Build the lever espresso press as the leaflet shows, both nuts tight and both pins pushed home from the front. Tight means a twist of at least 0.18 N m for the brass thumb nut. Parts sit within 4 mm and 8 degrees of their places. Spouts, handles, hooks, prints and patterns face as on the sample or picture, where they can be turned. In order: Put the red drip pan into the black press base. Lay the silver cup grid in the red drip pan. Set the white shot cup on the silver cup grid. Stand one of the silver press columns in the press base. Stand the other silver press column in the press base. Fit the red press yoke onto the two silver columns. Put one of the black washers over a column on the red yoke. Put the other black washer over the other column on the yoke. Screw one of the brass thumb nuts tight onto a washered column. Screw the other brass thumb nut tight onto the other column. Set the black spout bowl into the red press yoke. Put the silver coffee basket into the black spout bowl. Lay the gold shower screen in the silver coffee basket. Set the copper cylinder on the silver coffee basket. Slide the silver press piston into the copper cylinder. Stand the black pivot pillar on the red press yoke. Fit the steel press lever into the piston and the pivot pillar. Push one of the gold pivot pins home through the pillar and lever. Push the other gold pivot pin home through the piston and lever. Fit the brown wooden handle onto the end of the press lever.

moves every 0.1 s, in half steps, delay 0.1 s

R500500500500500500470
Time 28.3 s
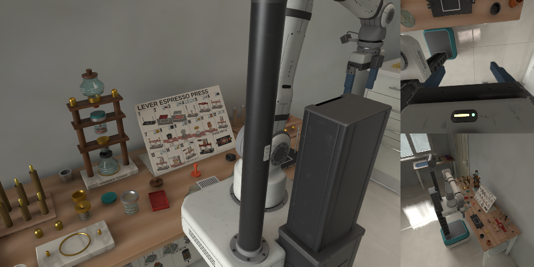C528 R623584475500600500586500551110e548498425

R487506505
R465514512500502500500
R436526523
R414536530500502500500
R401542535500504500500
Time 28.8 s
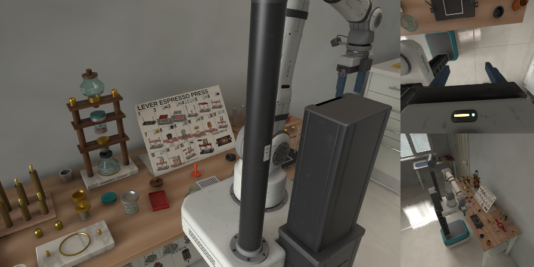C528 R611589479500600500586500550080e544498424

R397542533
R395542532500504500500
R395544532501504501500
R395544529501504501500
R395544526501504501500
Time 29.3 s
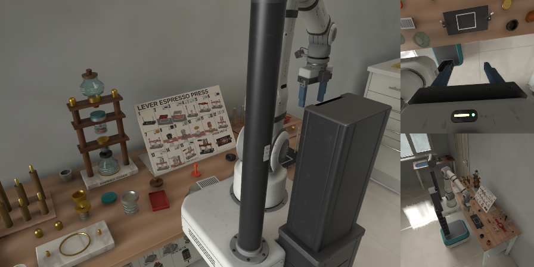C528 R585600488501600500588499547080e537497421

R393544522500504500500
R392544521500504500500
R390542517500504503500
R392542512500504503500
R393544505501504501500
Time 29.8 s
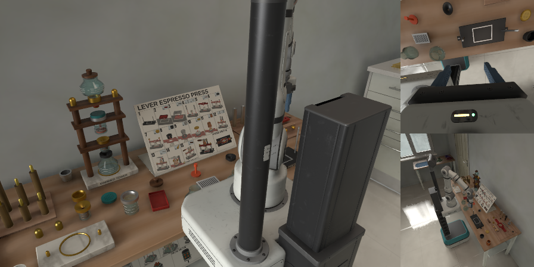C528 R560611493501600500590499544080e536497421

R393544502501504501500
R392544497501506501500
R391544493
R392544485499504501500
R393544481499504501500
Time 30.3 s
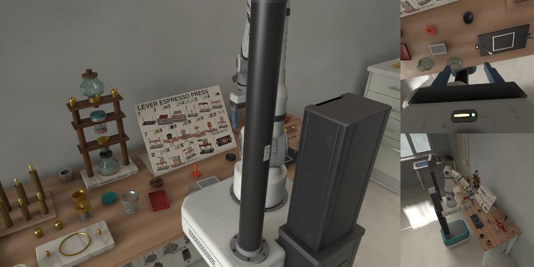C528 R529623492501600500592499540080e533497427

R395544475500504503500
R395544470501504501500
R396542465500504503500
R398544461500504503500
R400544458500506503500
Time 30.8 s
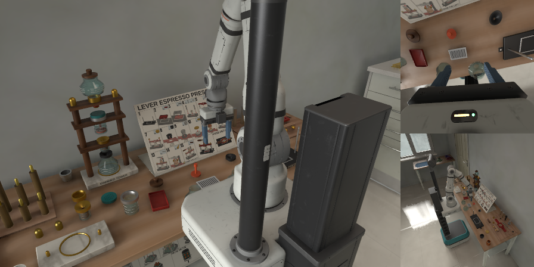C528 R505633485501600500593499537080e526499434

R401544454
R401544451499504501500
R403544450499504501500
R405544447499504501500
R407544445500504503500
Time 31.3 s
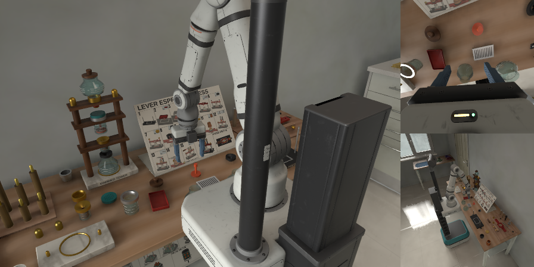C528 R477646472501600500594499533080e507504442

R408550446501504501500
R412558448500504500500
R424570453
R439578461499502501500
R455574472
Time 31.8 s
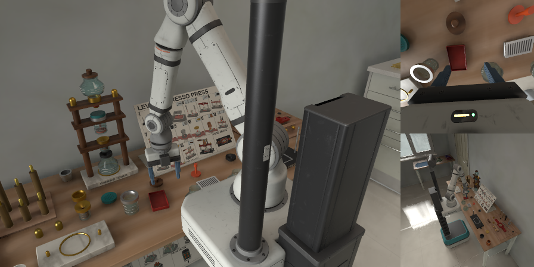C528 R457662459501600500595499530080e483515444

R471558484
R488534492
R497512497
hold
hold
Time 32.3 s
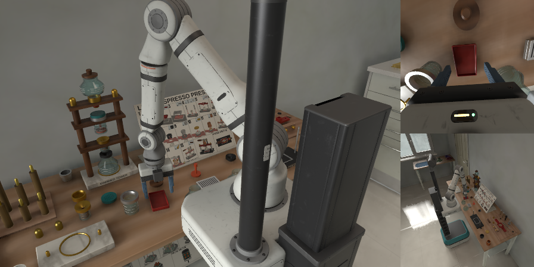C528 R453670457501600500595499530080e475522445

R500496500500500500524
R500476500500496500500
R499454499500484500500
R497444500499460501500
R494450500499438501500
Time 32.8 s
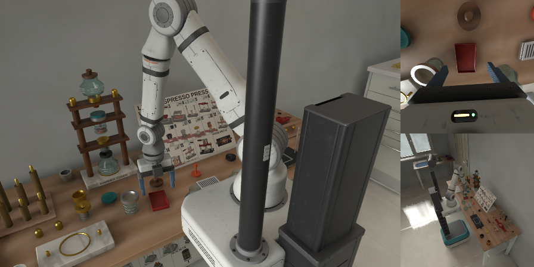C528 R453663457500600500591500542103e481516442

R492468500500424500500
R490486499500420500500
R491502498500418500500
R491514498500418500500
R491526498500418500500
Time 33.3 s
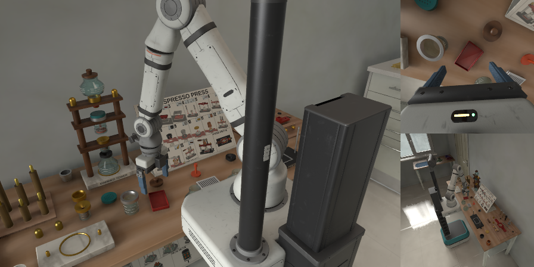C528 R451660457500600500542500591104e482515441

R490536499499420499500
R492542500499424499500
R493544499500430500500
R496536499499444501500
R497524500499462501500
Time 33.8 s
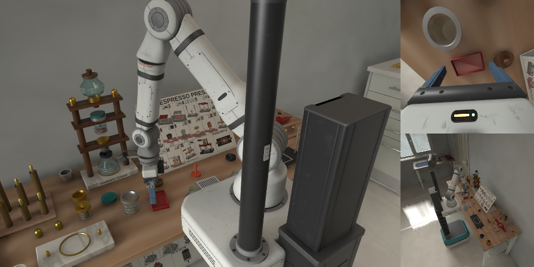C528 R449669456501600500484500599104e475521444

R499510501501480501500
hold
R499500499500500500500
R500500500
hold
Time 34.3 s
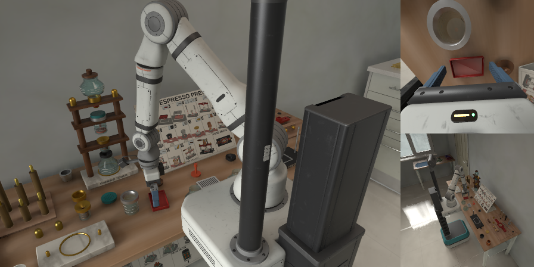C528 R448671456500600500471500596104e472523445

R501502499
R501516499
R501532499
R499536499
R499528499
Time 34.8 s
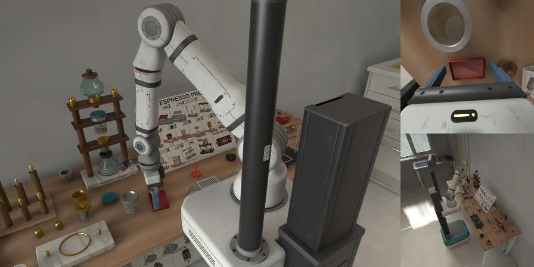C528 R449676456500600499472501596104e470526446

R500514500
hold
hold
hold
R501498499500500500495
hold
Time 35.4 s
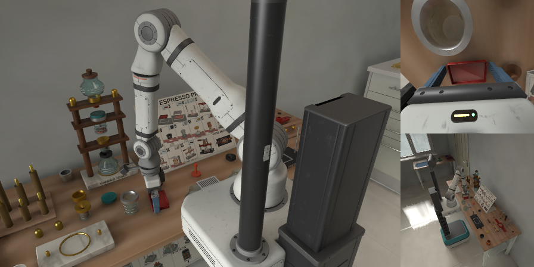C528 R448678456500600500472500596104e467529447

R500500500500500500495
R500500500500500500495
R500500500500500500495
R500500500500500500495
R500500500
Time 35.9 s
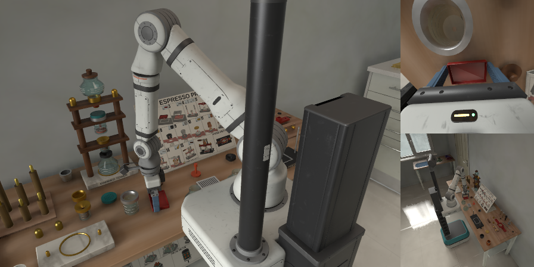C528 R448678456500600500472500596093e467529447

hold
R500500500500500500495
R500500500500500500504
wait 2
R500480500
R503456503
R512430514501504501500
R524414527500508500500
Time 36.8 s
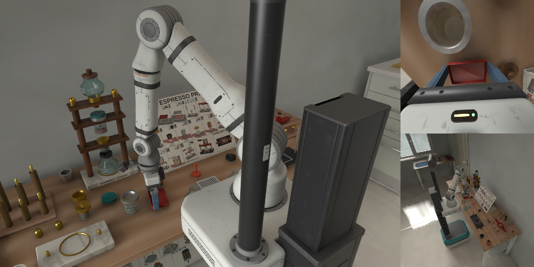C528 R448674456500600500472500596092e470525446

R534406539500512500500
R545412549500516500500
R557436562501522499500
R567462575501526499500
R573486583501528499500
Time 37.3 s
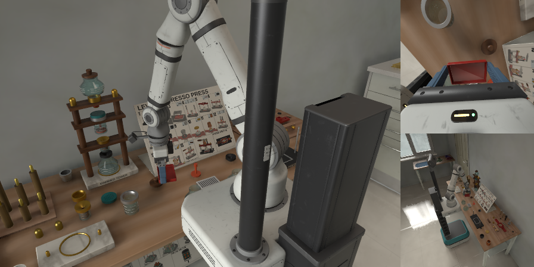C528 R458653467499600500484500599092e492510444

R578500584500530500500
R578508584500530500500
R579512582501530499500
R580514581501530499500
R580516581501530499500
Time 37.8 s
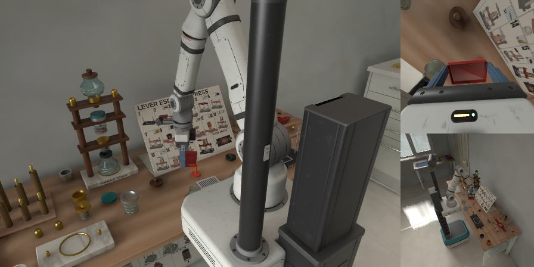C528 R479652488499600500509500600092e504510455

R583516581501530499500
R585516579501530499500
R587516576501530499500
R587516574501532499500
R590518571501532499500
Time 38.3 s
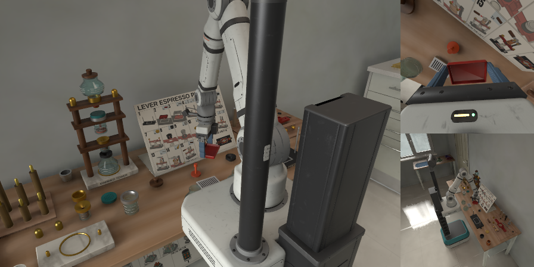C528 R503656510500600500538500593092e517515471

R593520568500530500500
R594520566500530500500
R597518563501532499500
R599518557501532499500
R602518549501530499500
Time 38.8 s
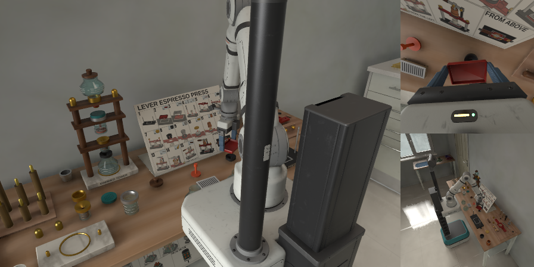C528 R528661526499600500562500578092e532521481

R606518529500530500500
R609516507501528499500
R610516483501524499500
R606518466500520497500
R598518457499518499500
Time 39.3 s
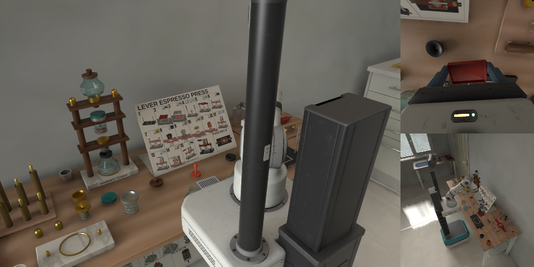C528 R553665529499600501578500563092e545525484

R587518455500516500500
R566514463500512500500
R545510474499508499500
R522504488499504499500
hold
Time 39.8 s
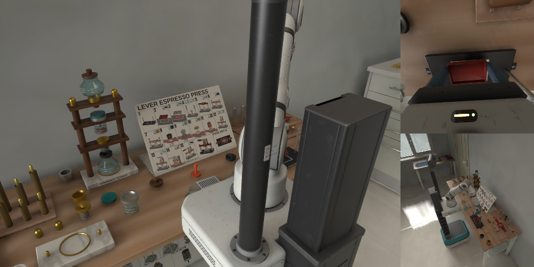C528 R573669519500600500585500552092e559526482

hold
hold
hold
R506508497503502500500
R510516495504502501500
R510518495
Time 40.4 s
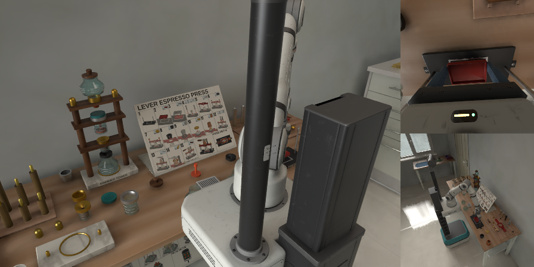C528 R574670519500600501586500551092e560527482

R504516498
R500516500
R500514500
hold
R500504500
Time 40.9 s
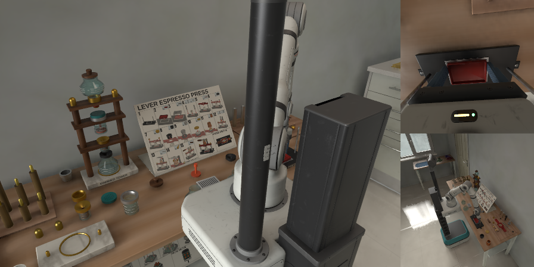C528 R575674518499600501586500551092e561529484

hold
hold
R500500500501502499513
hold
R500498500
hold
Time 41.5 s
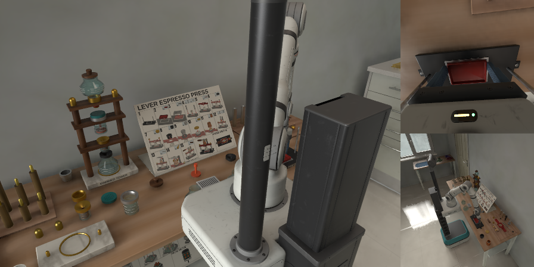C528 R575674518500600502586500550104e561529484

hold
hold
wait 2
R501476499500502500500
R504452498500506500500
R510438492500518500500
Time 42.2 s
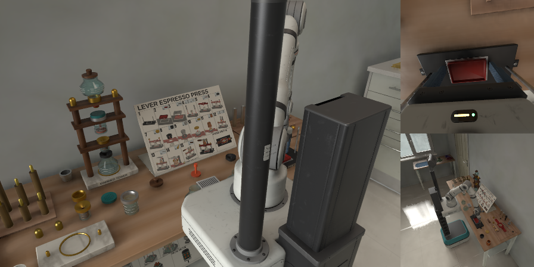C528 R575669518500600502587499549105e560526481

R515438487499532501500
R519440485499540501500
R520440483499540501500
R520442483499540499500
R520442483499542499500
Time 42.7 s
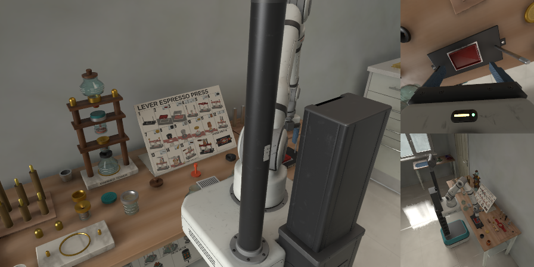C528 R579655515499600501598500522105e559518471

R519442485499542499500
R519442485497540500500
R519446485497538500500
R518450486500536500500
R515460489500528500500
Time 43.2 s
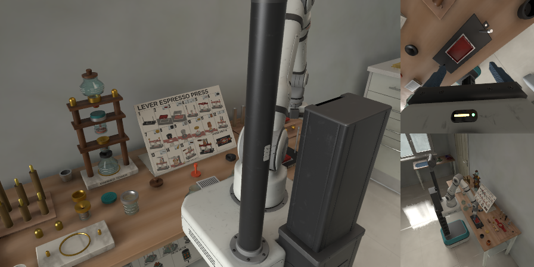C528 R585639510500600500599500483105e556509458

R510474492500518500500
R504488498
hold
hold
R499500499500502500500
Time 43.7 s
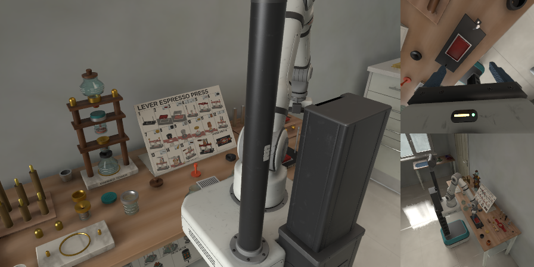C528 R586635509500600500597500475105e555507455

hold
R500500500500500500500
hold
B499500504
B498500512
